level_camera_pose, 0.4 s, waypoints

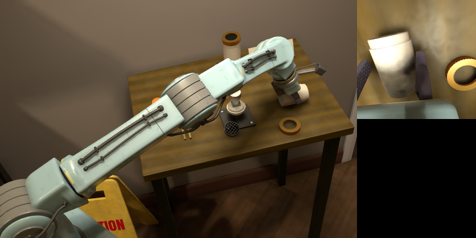R 228 884 897, 38 92 6, 18 -1 -98, 69. Camera 922, -10 71 69, 99 13 0
R557721474538592506518499402069

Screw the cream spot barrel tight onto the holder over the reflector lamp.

R557724475539592506517499402065
